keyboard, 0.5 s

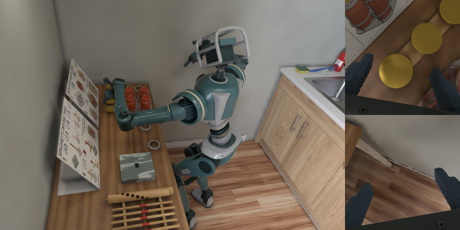R 212 848 1682, -40 85 33, 66 2 75, 88. L -299 983 1340, -35 86 38, 73 -1 69, 81. Base. Camera 1082, 6 62 78, 99 -10 0

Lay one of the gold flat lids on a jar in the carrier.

L> a3 f23 s1
